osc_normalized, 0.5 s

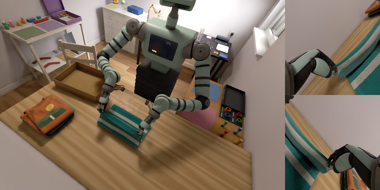R 548 -121 113, 30 4 -95, 94 13 31, 0, tips 14 36 102, 19 48 105, 3 49 105. L 556 136 112, 30 -4 -95, -94 13 -30, 0, tips 12 -36 102, 14 -50 105, 3 -47 104. Base. Camera 875 227 794, -62 -23 -75, -48 87 12

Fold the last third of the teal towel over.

[-0.202, 0.002, -0.077, 0.017, -0.083, 0.000, 1.00, 0.000, 0.000, 0.000, 0.000, 0.000, 0.000, 0.000, 0.000, 0.000, -0.201, -0.002, -0.070, -0.016, -0.084, 0.000, 1.00, 0.000, 0.000, 0.000, 0.000, 0.000, 0.000, 0.000, 0.000, 0.000, 0.000, 0.000, 0.000]
